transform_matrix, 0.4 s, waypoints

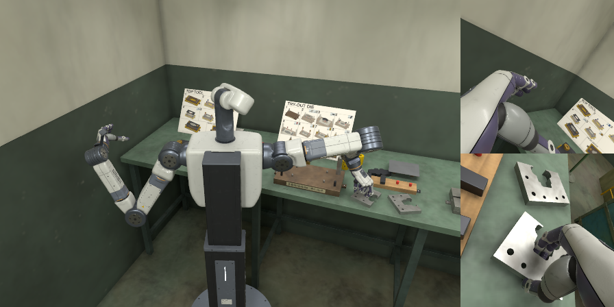R 280 -648 18, 5 8 -100, -61 -79 -10, 35, tips 17 21 125, 24 71 125, 6 71 125, -10 40 59, -21 40 53. L 269 518 355, 84 -49 -23, -54 -79 -28, 96, tips 15 12 123, 21 -106 124, 4 -106 125, -13 -107 122, -28 -104 102. Base. Camera -1174 -109 1075, 87 6 -50, 6 -100 -3
right matrix: 0.794 -0.606 0.053 0.280 -0.608 -0.790 0.082 -0.648 -0.008 -0.098 -0.995 0.018; gripper: 0.035; thumb: 0.017 0.021 0.125; index: 0.024 0.071 0.125; middle: 0.006 0.071 0.125; ring: -0.010 0.040 0.059; little: -0.021 0.040 0.053
left matrix: 0.049 -0.542 0.839 0.269 -0.362 -0.792 -0.491 0.518 0.931 -0.280 -0.235 0.355; gripper: 0.096; thumb: 0.015 0.012 0.123; index: 0.021 -0.106 0.124; middle: 0.004 -0.106 0.125; ring: -0.013 -0.107 0.122; little: -0.028 -0.104 0.102
base: 0.000 0.000 0.000

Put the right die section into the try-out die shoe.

right matrix: 0.870 -0.460 0.178 0.272 -0.493 -0.809 0.320 -0.654 -0.004 -0.366 -0.931 0.043; gripper: 0.020; thumb: 0.018 0.054 0.113; index: 0.022 0.053 0.120; middle: 0.005 0.055 0.119; ring: -0.010 0.041 0.058; little: -0.021 0.041 0.052
left matrix: 0.048 -0.542 0.839 0.268 -0.361 -0.792 -0.491 0.519 0.931 -0.280 -0.234 0.355
